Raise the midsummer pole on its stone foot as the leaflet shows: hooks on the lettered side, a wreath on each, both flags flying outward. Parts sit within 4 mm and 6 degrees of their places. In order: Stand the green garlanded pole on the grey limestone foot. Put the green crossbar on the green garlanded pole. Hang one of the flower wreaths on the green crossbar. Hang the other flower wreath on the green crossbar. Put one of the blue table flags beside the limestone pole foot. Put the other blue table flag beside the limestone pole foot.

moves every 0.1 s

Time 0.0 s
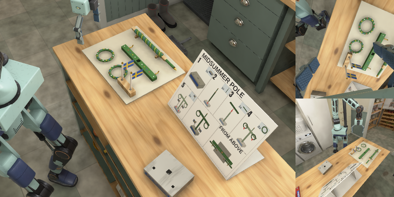C551 R441720514501600500534500594138e390612453

hold
B500500503
B501499511
B502499521
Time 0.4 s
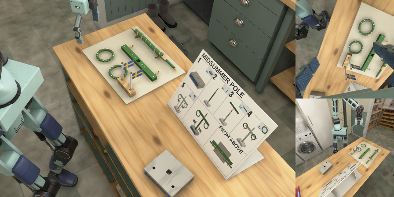C551 R440720515501600500532500595138e390612453

B504498532
B505497542
B506497551
B506497559
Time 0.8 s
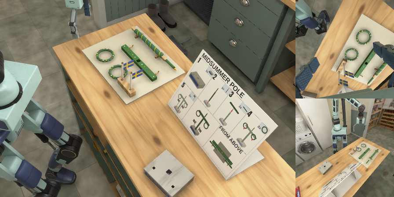C551 R431720524501600500518500598138e391612455

B507496565
B507495570
B508495574
B508496576
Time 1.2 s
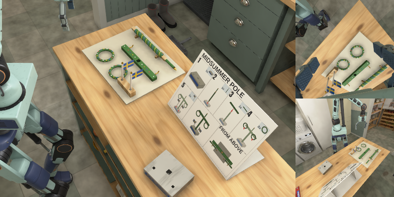C551 R415720536501600500496500600138e390612459

B509496579
B508496577
B508495576
B508495572
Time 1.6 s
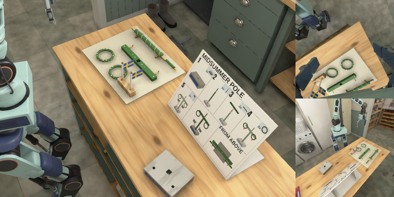C551 R395720544501600500473500596138e389612464

B507496566
B507497561
B506497552
B505497543
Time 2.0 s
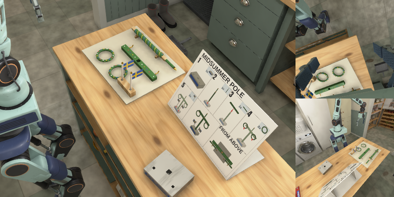C551 R379720547501600501456500590138e387612468

B503498534
B502498525
B501499514
hold
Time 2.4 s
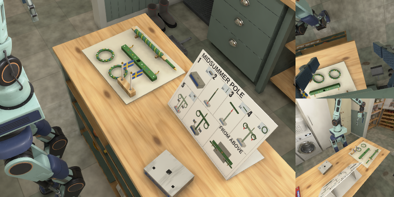C551 R373720547501600501450500587138e386612469

hold
R506503501500502501500 B500500500
R513505502500504501500
R525510505499508503500
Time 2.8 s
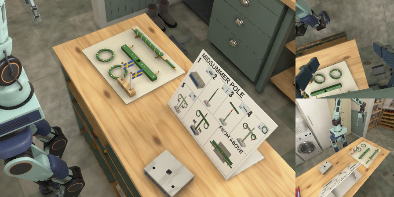C551 R377721548499600501454499589138e387612469

R535515507499511504460
R545519509499514505460
R550521509499516506460
R552522509500517506460
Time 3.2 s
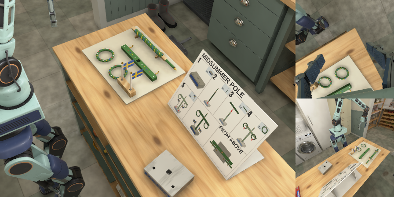C551 R397730552490600500476498597106e397616475

R552522509501518505460
R552521509501518505460
R553521509501518506460
R554522509502517506466
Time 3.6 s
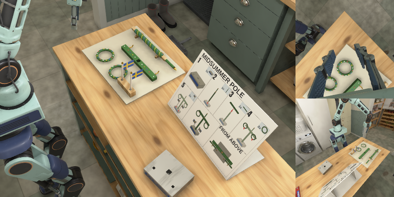C551 R421739555482598504503496600048e410623481

R553521509502517505500
R553521509503518505500e536524504
R553521509504518506500
R553520508504517507500
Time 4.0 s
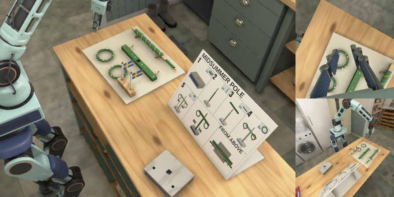C551 R444749559475596514530494595036e426634483

R553520509505517507500
R554521509506518507500
R555521509507518507500
R554520509508518507500
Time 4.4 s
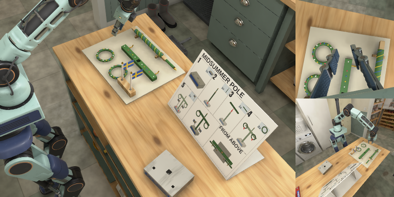C551 R468758563469591529554492584036e441649483

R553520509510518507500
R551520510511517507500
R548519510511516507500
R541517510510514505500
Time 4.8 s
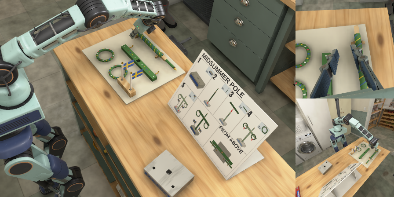C551 R490767567469581549574488566036e453668479

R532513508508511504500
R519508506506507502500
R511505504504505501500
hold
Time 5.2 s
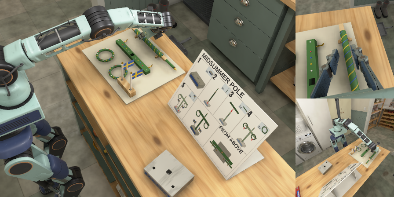C551 R498770568471576558581487558036e458679477

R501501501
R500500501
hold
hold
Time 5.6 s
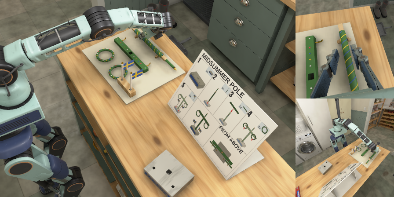C551 R498770569471576558581486557036e458679477

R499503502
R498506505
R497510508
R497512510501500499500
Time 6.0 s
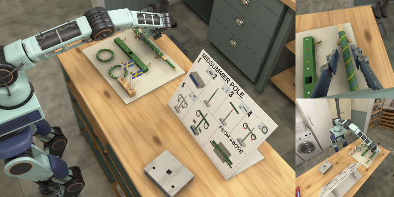C551 R497773571471576558581486557036e457681478

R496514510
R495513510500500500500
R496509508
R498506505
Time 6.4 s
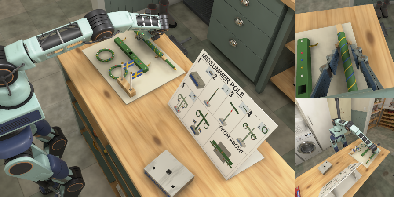C551 R495778575471576558581486558036e457686481

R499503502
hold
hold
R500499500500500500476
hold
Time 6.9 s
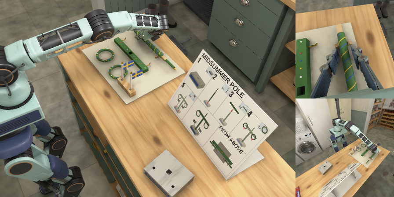C551 R495778575472576559581486557036e457686482

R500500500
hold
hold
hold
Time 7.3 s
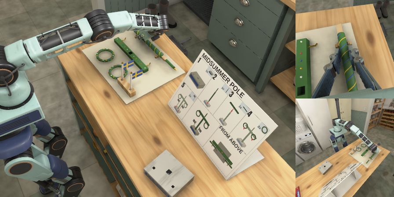C551 R495778575472576559581486557021e457686482

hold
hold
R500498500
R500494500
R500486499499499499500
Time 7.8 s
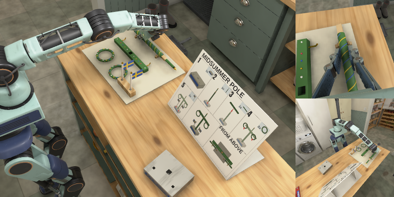C551 R495777575472576559581486557021e457685481

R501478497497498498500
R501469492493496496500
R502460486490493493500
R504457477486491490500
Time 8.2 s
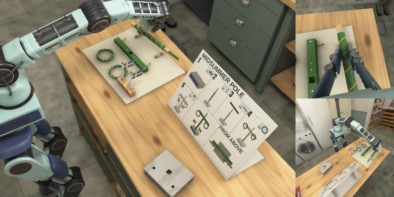C551 R496765572474582550576486563021e453674483

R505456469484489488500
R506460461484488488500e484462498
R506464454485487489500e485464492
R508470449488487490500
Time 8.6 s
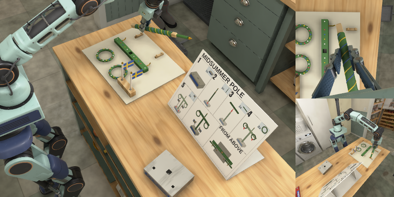C551 R498749558482594529564488576021e446656482

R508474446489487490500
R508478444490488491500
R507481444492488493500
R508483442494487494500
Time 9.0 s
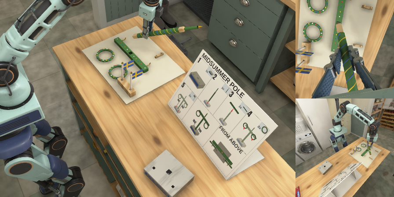C551 R501737532494599511545493589021e439641473

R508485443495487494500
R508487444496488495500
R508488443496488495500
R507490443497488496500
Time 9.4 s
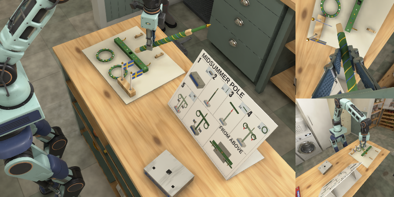C551 R505731507501600505527495596021e434630462

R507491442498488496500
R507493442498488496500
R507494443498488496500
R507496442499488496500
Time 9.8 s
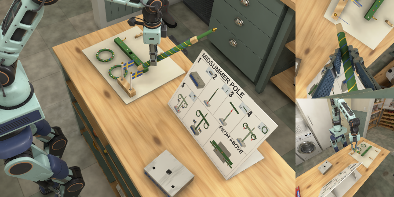C551 R508728481507600503508496600021e428624450

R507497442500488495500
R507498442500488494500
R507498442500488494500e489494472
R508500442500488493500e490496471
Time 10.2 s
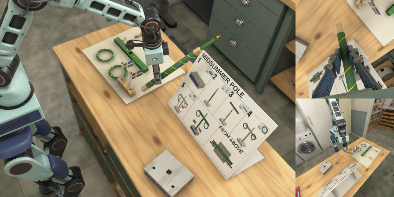C551 R511727456514599505489496599021e423620438

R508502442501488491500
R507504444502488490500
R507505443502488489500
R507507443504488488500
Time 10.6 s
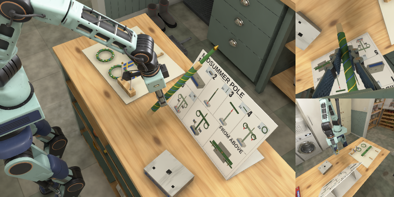C551 R514728433525596510472497596021e419620425

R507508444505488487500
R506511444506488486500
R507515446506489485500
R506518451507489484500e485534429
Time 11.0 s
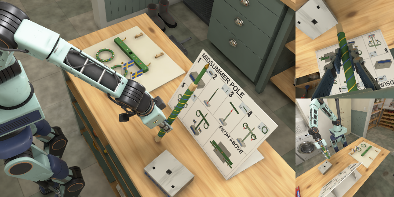C551 R517734406542587525453497588021e415626402

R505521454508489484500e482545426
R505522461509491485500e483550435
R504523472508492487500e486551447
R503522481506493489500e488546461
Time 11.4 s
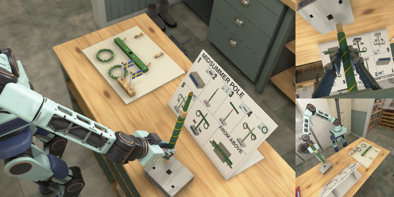C551 R519744389554573542440498580021e408647374

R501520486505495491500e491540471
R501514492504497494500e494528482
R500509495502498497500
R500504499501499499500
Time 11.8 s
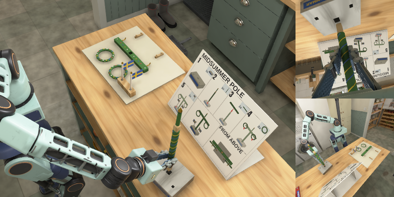C551 R519750384558565550435500576021e406660365

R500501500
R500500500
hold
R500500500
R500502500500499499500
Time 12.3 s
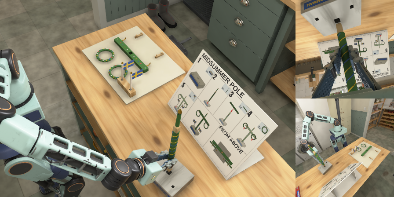C551 R520751384558564550435500576021e406660365

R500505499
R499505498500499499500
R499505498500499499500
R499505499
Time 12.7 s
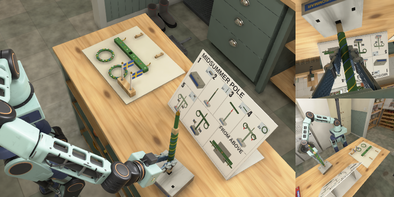C551 R519752383558564551434501575021e405663364

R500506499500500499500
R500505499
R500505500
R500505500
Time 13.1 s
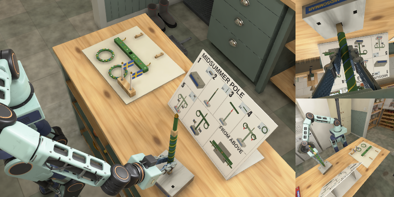C551 R519755383559563551434501575021e405665363

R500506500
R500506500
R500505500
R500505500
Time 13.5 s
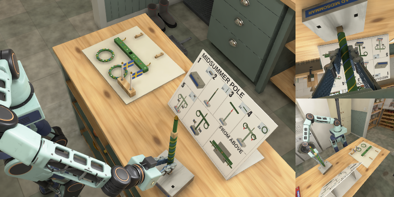C551 R519758383559563551434501575021e406667362

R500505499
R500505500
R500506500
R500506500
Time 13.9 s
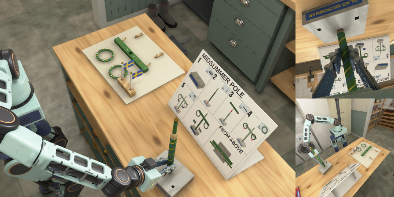C551 R519760383559563551434501575021e406668362

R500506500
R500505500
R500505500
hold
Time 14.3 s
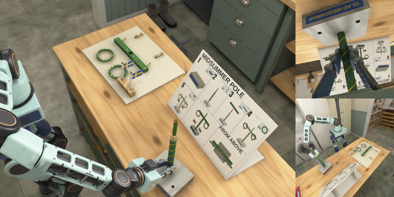C551 R519763383559563551434501575021e407670361

hold
hold
R500502500500500500523
hold
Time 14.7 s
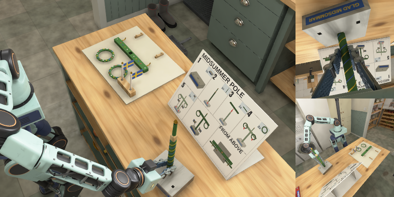C551 R519763383559563551434501575028e406671361

hold
hold
R499499500
R498498498
